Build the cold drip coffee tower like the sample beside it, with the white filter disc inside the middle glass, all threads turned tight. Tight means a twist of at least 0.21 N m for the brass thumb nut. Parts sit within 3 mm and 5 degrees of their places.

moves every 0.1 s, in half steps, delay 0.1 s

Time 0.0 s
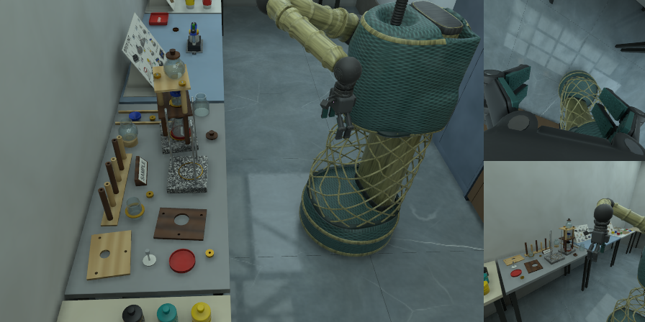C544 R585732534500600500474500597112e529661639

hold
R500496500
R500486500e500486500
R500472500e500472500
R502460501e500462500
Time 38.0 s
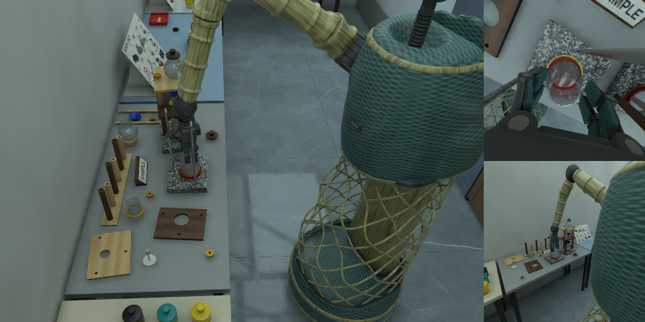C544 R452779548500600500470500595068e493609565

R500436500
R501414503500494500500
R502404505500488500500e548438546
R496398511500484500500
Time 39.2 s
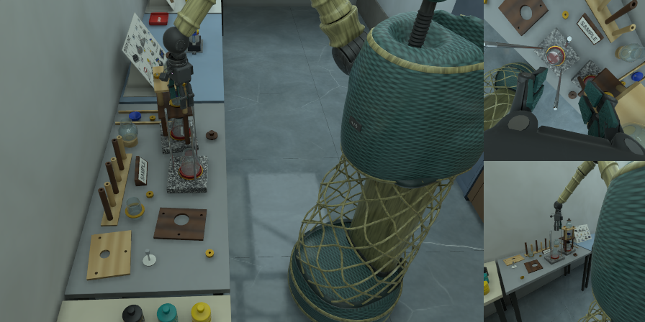C544 R446718564500600500439500579068e526578600

R472416562500478500500e539498579
R469422567500476500500e530506580
R464430574501476498500e524512572
R460438579501476498500e516516565
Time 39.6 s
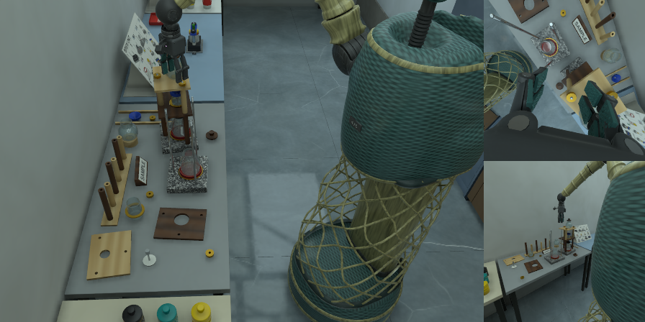C544 R440701579500600499426501567068e533578617

R459446583502476501500e512522563
R457458589502476501500
R455466595502476501500
R454480596500476500500
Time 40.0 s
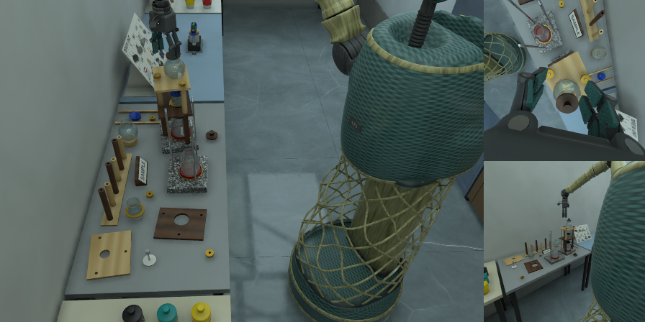C544 R430691598500600499415500552068e535584631

R456492597502476501500
R460508598502476501500e486546552
R465522598502476501500e484552554
R469544591502476501500e481554550
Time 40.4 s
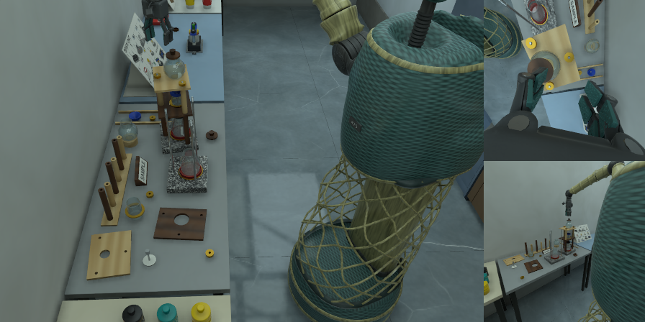C544 R422692620501600499407501536068e532594643

R474562582502478501500
R479578569502478501500
R483588556502478501500
R489596545501478503500
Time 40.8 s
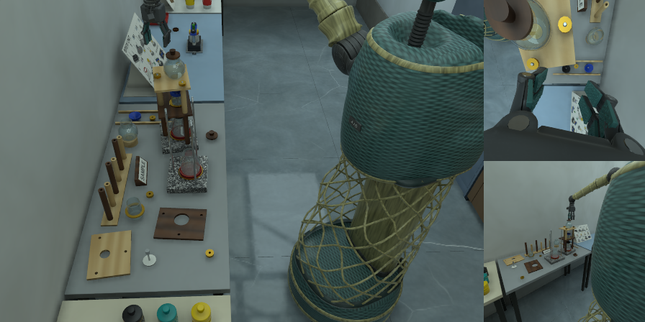C544 R416709636501600500402501519068e527606652

R492600535501480503500e477560530
R495604528499480502500e474562527
R495606521500482500500e474560521
R497606516502482501500e471558516
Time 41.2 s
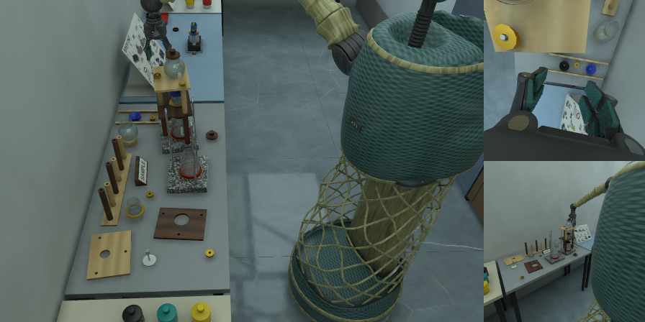C544 R415731643501600500400501504068e521620657

R498608512501484503500e472558514
R500606506499488502500e471556509
R502604505e469556504
R501606503e468558500
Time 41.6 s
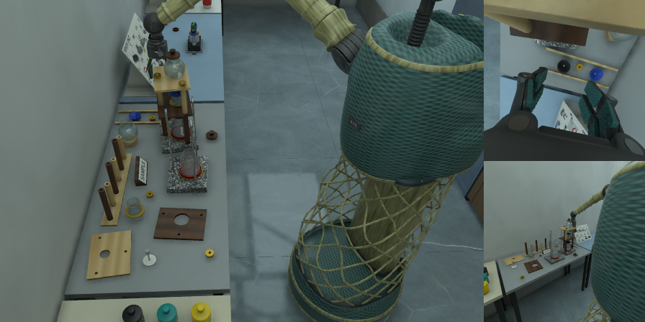C544 R414758646501600500400501495068e515632659

R502606501e465562497
R503604499501500503500e465566497
R503604497
R504604495
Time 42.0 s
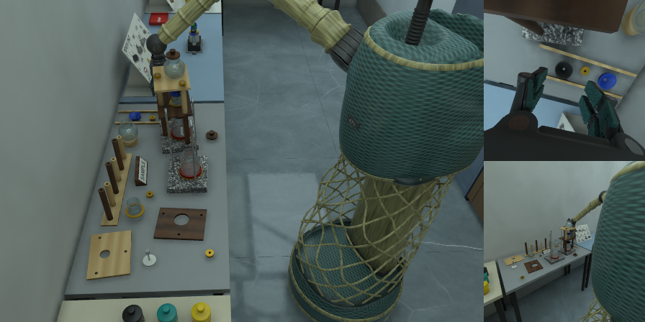C544 R414782647501600500400501495068e507643657

R503600492
R503586492
R504566493
R504534493
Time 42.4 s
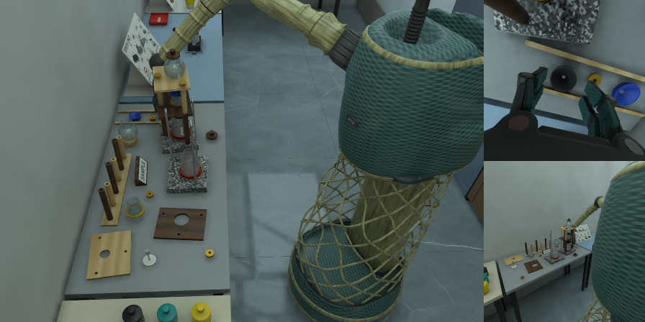C544 R414799648501600500400501495068e500653652

hold
hold
hold
hold
